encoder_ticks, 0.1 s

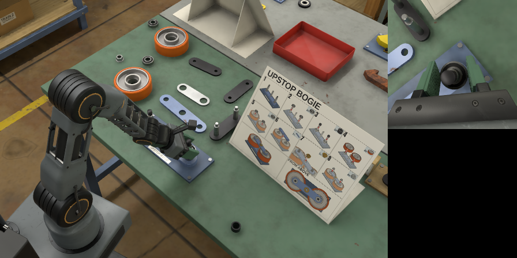R joints 13 16 138 -123 26 -31, 446 -162 80, 50 -50 -70, -71 -70 0, 46. Torso joints 505. Base. Camera -301 -586 1229, 55 30 -78, 48 -88 0
2198,2231,3622,652,2348,1701,46,505,0,0,2048

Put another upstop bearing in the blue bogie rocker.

2199,2241,3625,636,2356,1719,33,505,0,0,2048
